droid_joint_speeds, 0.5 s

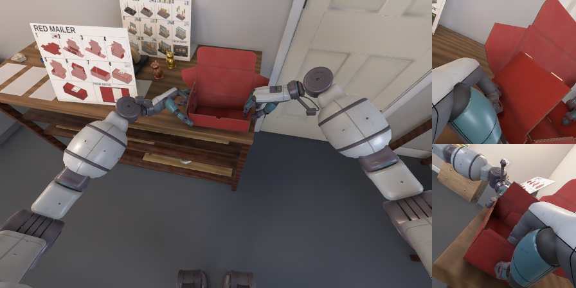R joints 60 40 -30 99 96 -68 -55, 695 -123 827, 6 37 -93, 13 92 37, 0, tips 22 46 152, 24 72 154, 9 56 79. L joints 48 37 -24 97 96 -44 12, 727 107 824, -13 -89 -43, -98 19 -10, 83, tips 26 17 150, 31 -45 83, 10 -128 155. Torso joints 406. Base. Camera 216 2 1344, 54 2 -84, 3 -100 0

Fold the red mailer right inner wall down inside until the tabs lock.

[-0.01, -0.01, -0.01, -0.02, -0.01, 0.01, -0.03, 1.00, 0.000, 0.000, 0.000, 0.000, 0.000, 0.000, 0.000, 0.000, 0.000, 0.00, 0.00, 0.00, -0.01, 0.00, 0.00, 0.00, 0.43, 0.000, 0.000, 0.000, 0.000, 0.000, 0.000, 0.000, 0.000, 0.000, 0.000, 0.000, 0.000, 0.000]
